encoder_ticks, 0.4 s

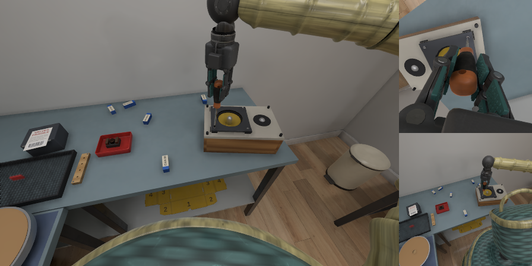R joints 117 35 88 112 -65 -95 -73, 601 -32 287, 0 -1 -100, 48 88 -1, 30. Torso joints 519. Base. Head 3 46. Camera 130 4 569, 69 4 -72, 6 -100 0
3375,2445,3054,3325,1313,966,1215,30,519,0,0,2048,2086,2571

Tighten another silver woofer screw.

3440,2439,2973,3326,1352,1019,1752,0,518,0,0,2048,2085,2571
